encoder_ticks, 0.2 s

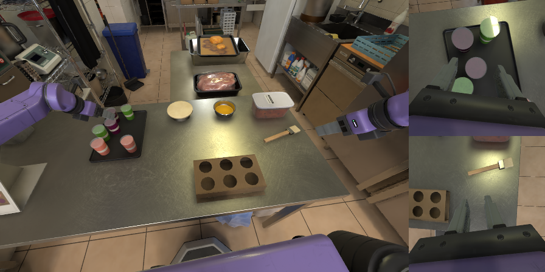R joints 110 114 102 133 66 106 -23, 367 -420 233, 49 9 -86, 17 -98 0, 30. L joints 109 54 65 78 87 59 -17, 679 332 118, 49 -20 -85, -38 -93 0, 70. Torso joints 744. Base. Head -10 51. Camera 125 -13 575, 62 -10 -77, -17 -99 0
3295,3349,3208,3566,2801,3252,1789,30,3283,2665,2791,2938,3041,2724,1850,70,744,0,0,2048,1939,2626

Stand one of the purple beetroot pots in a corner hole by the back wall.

3295,3348,3208,3565,2801,3252,1789,30,3249,2647,2790,2917,3049,2696,1855,70,744,0,0,2048,1940,2626
